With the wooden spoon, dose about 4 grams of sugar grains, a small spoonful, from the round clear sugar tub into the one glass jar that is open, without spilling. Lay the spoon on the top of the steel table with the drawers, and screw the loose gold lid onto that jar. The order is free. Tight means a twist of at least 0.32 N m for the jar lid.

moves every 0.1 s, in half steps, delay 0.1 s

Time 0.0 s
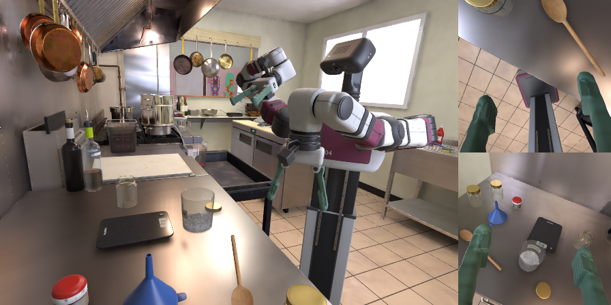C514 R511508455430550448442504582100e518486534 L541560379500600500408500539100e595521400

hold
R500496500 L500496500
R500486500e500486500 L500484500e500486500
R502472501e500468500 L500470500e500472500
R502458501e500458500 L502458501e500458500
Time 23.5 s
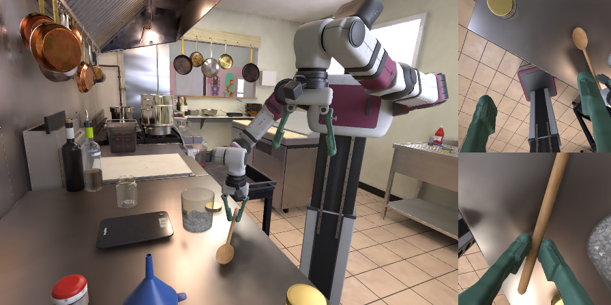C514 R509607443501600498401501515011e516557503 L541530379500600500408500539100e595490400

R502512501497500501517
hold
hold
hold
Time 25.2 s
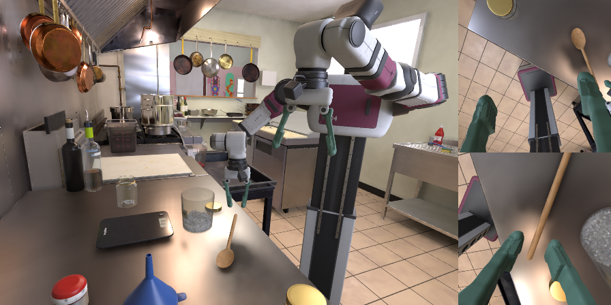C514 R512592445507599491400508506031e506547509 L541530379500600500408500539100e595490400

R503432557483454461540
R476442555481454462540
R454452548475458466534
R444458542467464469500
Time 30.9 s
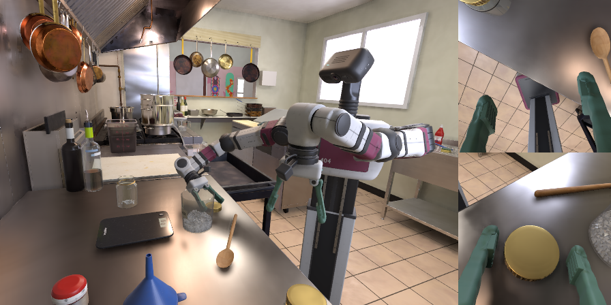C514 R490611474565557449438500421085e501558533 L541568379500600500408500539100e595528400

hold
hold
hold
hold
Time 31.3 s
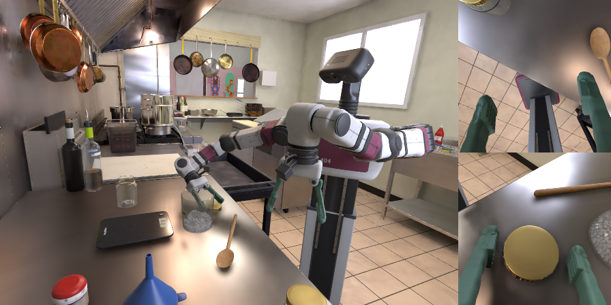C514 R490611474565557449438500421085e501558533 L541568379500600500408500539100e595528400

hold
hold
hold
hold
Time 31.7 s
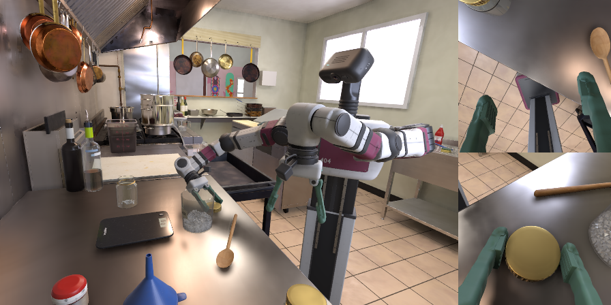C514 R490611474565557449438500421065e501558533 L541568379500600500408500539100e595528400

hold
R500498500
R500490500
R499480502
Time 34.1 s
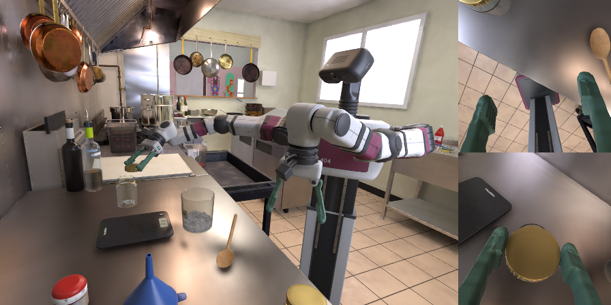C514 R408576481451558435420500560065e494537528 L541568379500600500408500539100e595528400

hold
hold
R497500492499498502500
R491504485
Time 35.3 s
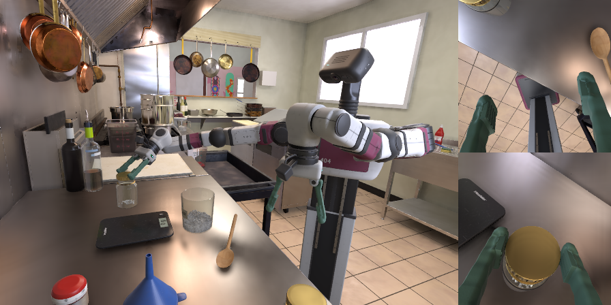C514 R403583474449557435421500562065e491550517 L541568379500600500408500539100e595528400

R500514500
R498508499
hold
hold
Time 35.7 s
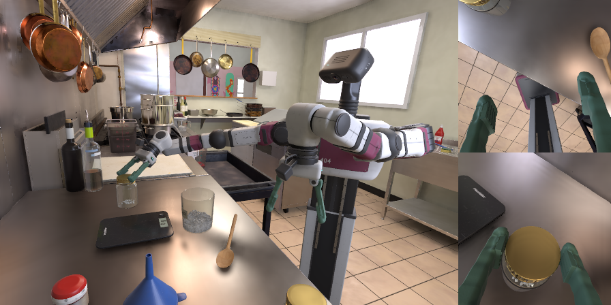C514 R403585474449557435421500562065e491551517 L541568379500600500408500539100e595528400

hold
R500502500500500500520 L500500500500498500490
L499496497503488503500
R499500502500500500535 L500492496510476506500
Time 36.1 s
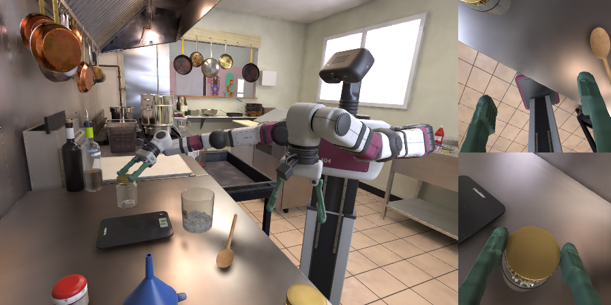C514 R403585474449557435421500562065e491552517 L541568379500600500408500539100e595529400

R504492506 L502484490517454511500
R508478512 L502476486523434513500
R517456522499500497500 L505470483527424513500
R527444530493500495500 L509468482528422511500
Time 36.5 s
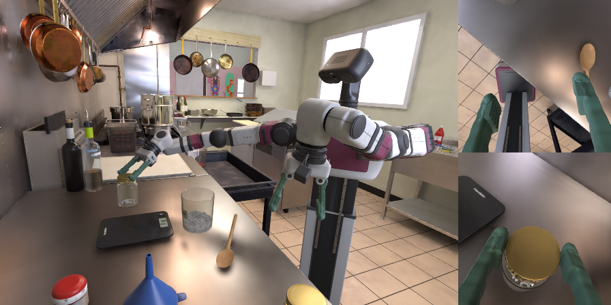C514 R404583476449557435421500562067e492549520 L541564377491599510401491506090e598526397

R536456534479502483500 L510466480527418507500
R539472537462506467500 L509464478529414503500
R536480534447510455500 L508462475530414499500
R534484527439512447500 L508464475531412498500
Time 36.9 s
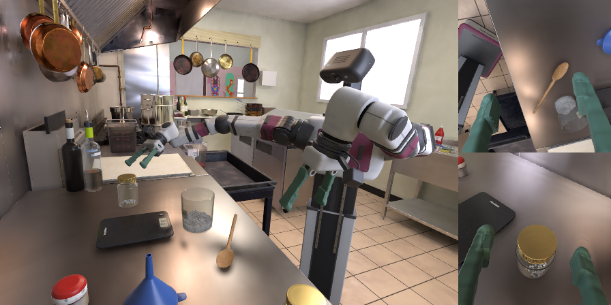C514 R411574483455552428424521562099e496536530 L543557373476595521417491444090e604523392

R536488519436514444500 L510462476532410496500
R537490511436514440500 L514462476533412494500
R533490505439514438500 L514462476533414492500
R528490501439514437500 L513462477535412493500
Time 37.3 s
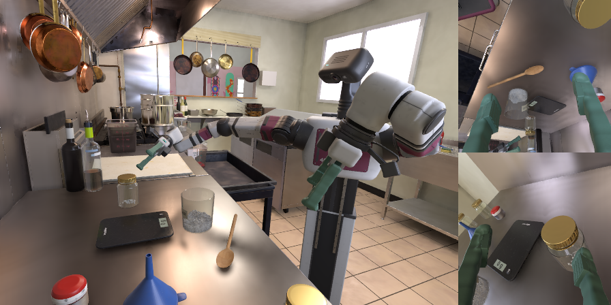C514 R418571487464531412451574546100e499541534 L545548367464590523470512405090e609521388

R524494499441512433500 L513462477535412493500
R520496497444510432500 L513464477537412493500
R517496496444508432500 L513464479539414494500
R514496497444506430500 L515464480541414495500
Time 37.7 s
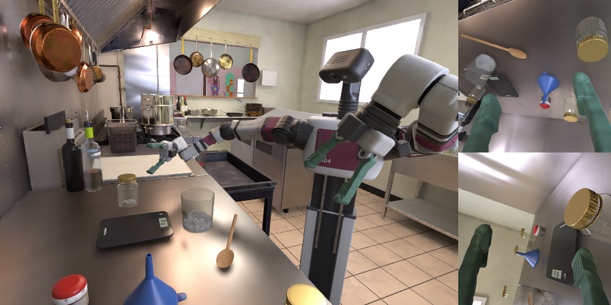C514 R424570487465507407499600507100e502546538 L548540362455587520535538414090e613519386

R512496496444504430500 L516462481541414495500
R512496498444502430500 L516464481543416496500
R510498497444500430500 L515464480546416497500
R507498499444498432500 L515466480546416497500
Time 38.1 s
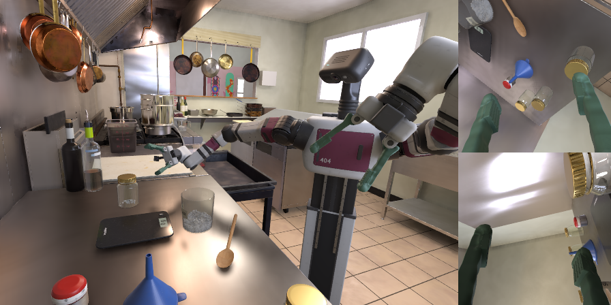C514 R426569487459486410549580465100e504549540 L551532358447583515577555467090e617518384

R505498498442496431500 L516466481546418497500
R505498498442494431500 L516466481548418500500
R503500499441492433500 L516468481549418501500
R503500499439492437500 L517470479549418501500
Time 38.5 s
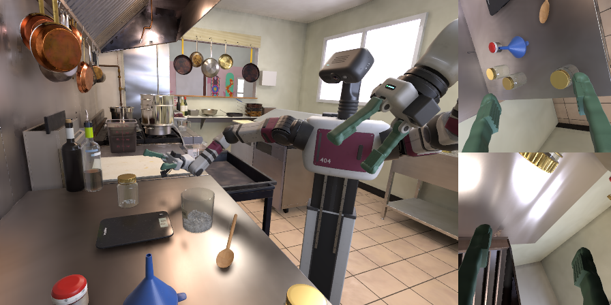C514 R428569486450470419579523443100e506550542 L554524354441580508576552538090e621516382

R503500499438490436500 L517470479547418502500
R501502498437488438500 L517472479547418502500
R499504497436490440500 L515472478547418502500
R498506499434490439500 L515472480546418504500
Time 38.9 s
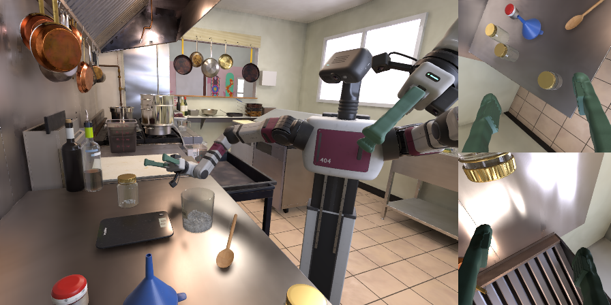C514 R428569486438460432578457454100e506551542 L558518349438579499534528590090e624513382

R497508501433490441500 L515474480541418506500
R498510499432490444500 L514474482536422506500
R498514499429492445500 L510478487528440505500
R496518498429494445500 L506486491518460503500
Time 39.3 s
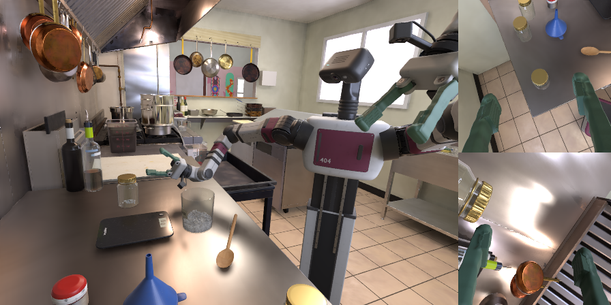C514 R427570486426459446555417488100e505550541 L561513345439579488481500598090e625509382

R494522498429494447500 L503494497510478502500
R493526495430496450500 L501498498
R491528494427500451500
R490532492426502453500
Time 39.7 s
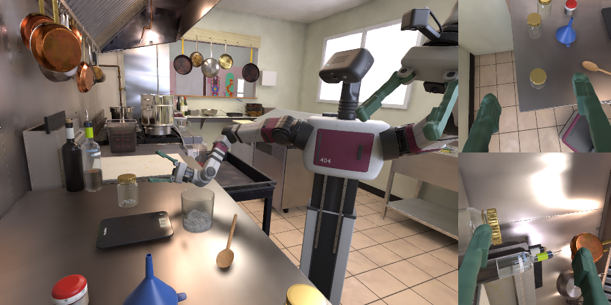C514 R426576485412468466514413547100e503550539 L562510343442579482456488589090e625507383

R487538490423502456500
R484542487422502458500
R480546479426504459500
R478548474428504460500
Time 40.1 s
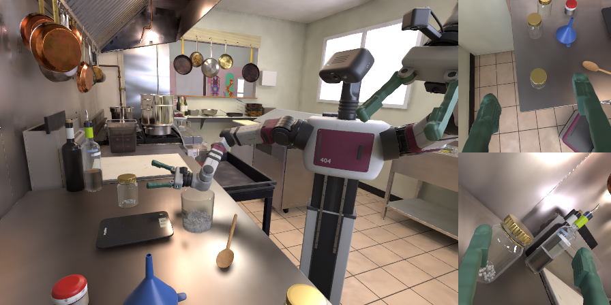C514 R424584483403483482491453588100e501554535 L562510343442579482456488589090e625507383

R482540475443502470500
R488528482463502481500
R495514491482500491500
R499504497495500496500
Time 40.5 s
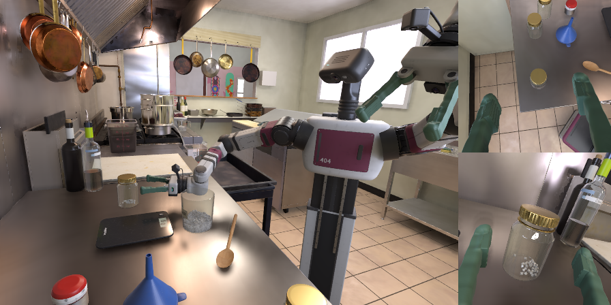C514 R419593478401498488488498599100e500559530 L562510343442579482456488589090e625507383

hold
hold
R494504500
R483510500
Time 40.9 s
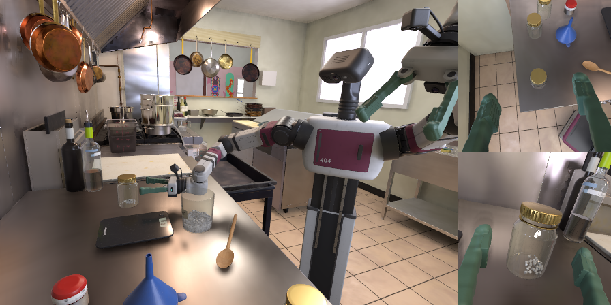C514 R419593478401500488488501599100e499559529 L562510343442579482457488589090e625507383

R470518499
R460524499
R456520497
R458510496
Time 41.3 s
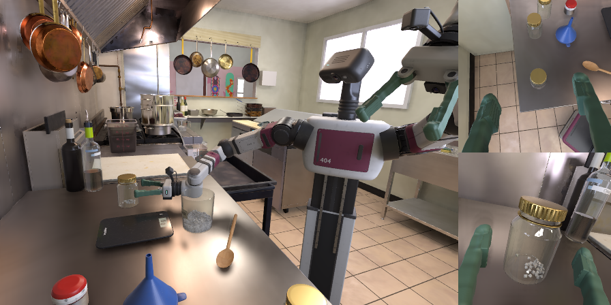C514 R413597478401500489489500599100e500565526 L562510343442579482457488589090e625507383

R461504495
R463500496 L502500501
R473500498
R484500498
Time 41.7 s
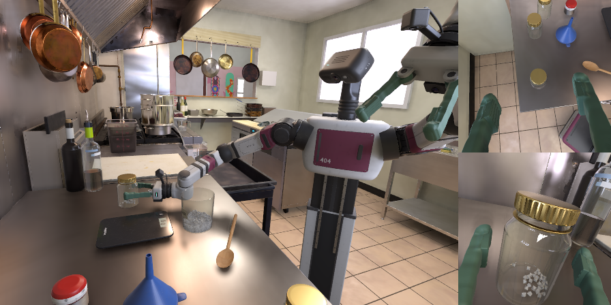C514 R404598477401500488488500599100e498568520 L562510343442579482456488589090e625507383

hold
hold
hold
R500498500
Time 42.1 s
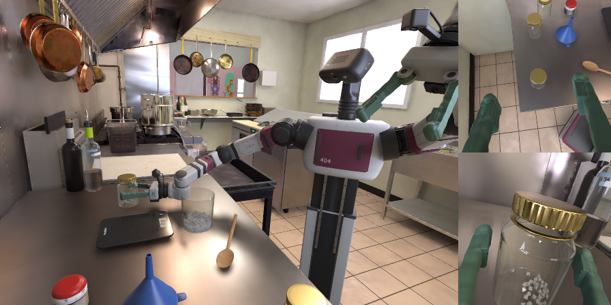C514 R402599476401500488488500599100e498568518 L562510343442579482456488589090e625507383

hold
hold
R500500500500500500460
hold
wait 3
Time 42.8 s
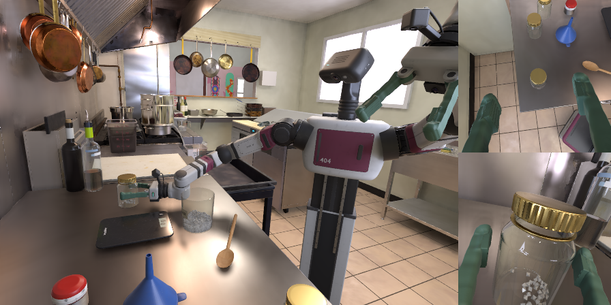C514 R402598476401500488488500599100e498568518 L562510343442579482457488589090e625507383

hold
hold
hold
hold
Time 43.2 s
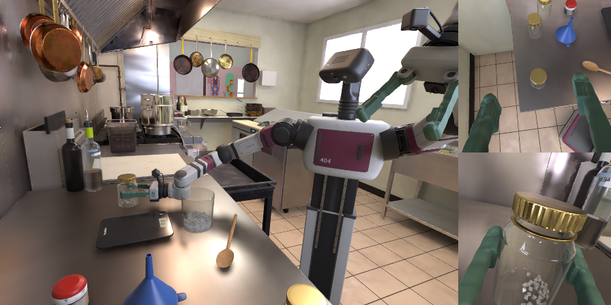C514 R402598476401500488488500599077e498568518 L562510343442579482457488589090e625507383

hold
R500494500
R500486500
R499468497502498501500
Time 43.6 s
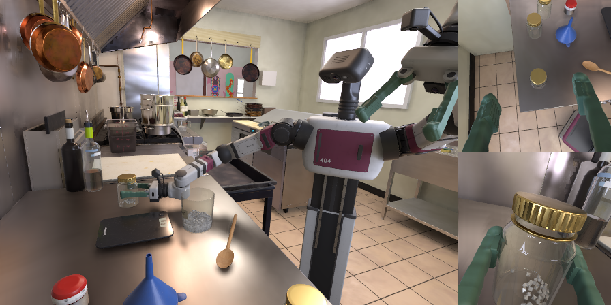C514 R401598476401500488488500599076e498568518 L561510343442579482457488589090e625507383

R499448493
R503426477504496506500
R506410453508490512500
R510406433509488515500
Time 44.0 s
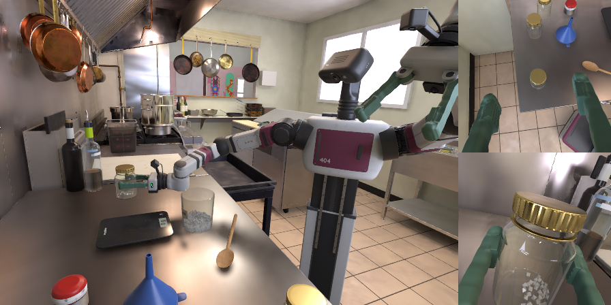C514 R401586473401498485486497599076e495560520 L561510343442579482457488589090e625507383

R513406419507490516500
R517410410507492516500
R522414408505492515500
R527416407503494514500
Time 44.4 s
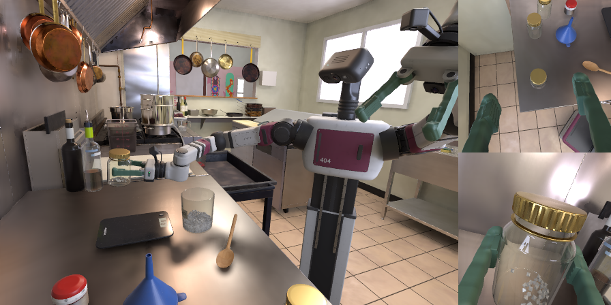C514 R404566455403488478479489597076e491553516 L561510343442579482456488589090e625507383

R531418407501496513500
R536422407500498511500
R538426405499500508500
R543430405500498506500
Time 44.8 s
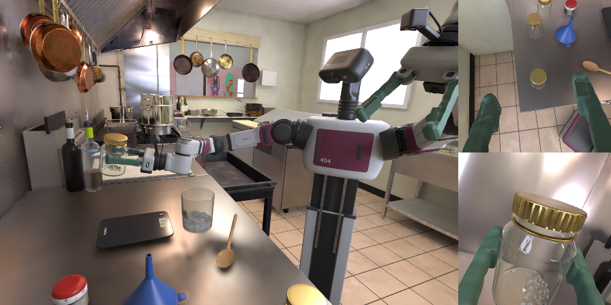C514 R411549434405481476479487597076e488556505 L561510343442579482456488589090e625507383

R550432404
R558436405499496502500
R562442406500494500500
R567446409502492501500
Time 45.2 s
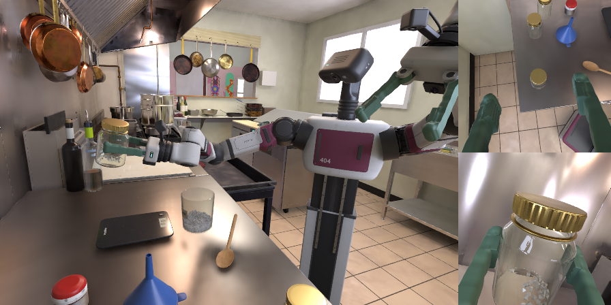C514 R421535413405479475477486596076e488560487 L561510343442579482456488589090e625507383

R573450411503490499500
R579456411503488499500
R585462414504486500500
R590466418504482500500
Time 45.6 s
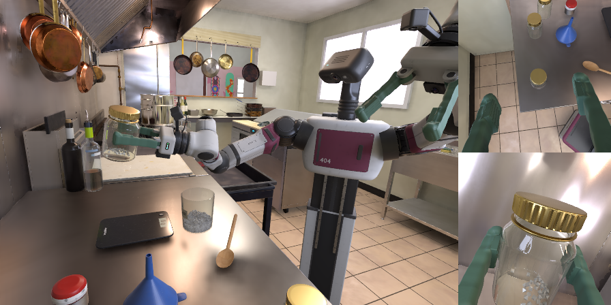C514 R437525392407481468470484594076e493563467 L561510343442579482456488589090e625507383

R595472420506480500500
R600478424506480502500
R603484427506480502500
R606490431507478503500
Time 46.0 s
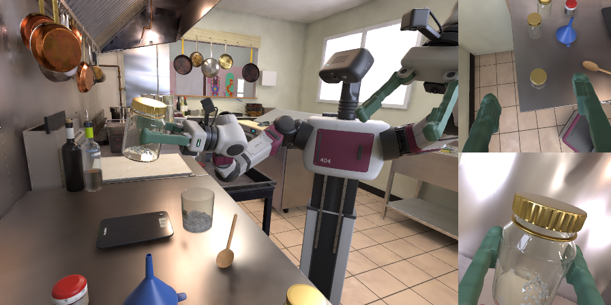C514 R458520374413482454458480588076e501565451 L561510343442579482456488589090e625507383

R609498434507474503500
R612504437507472505500
R612508442508472507500
R615512445507472509500
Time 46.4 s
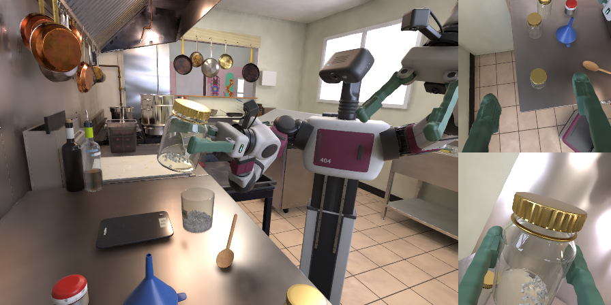C514 R482520359423483438443474578076e514569440 L562510343442579482456488589090e625507383

R616516448504470510500
R618520453502470512500
R619522456501468513500
R619522457498468516500
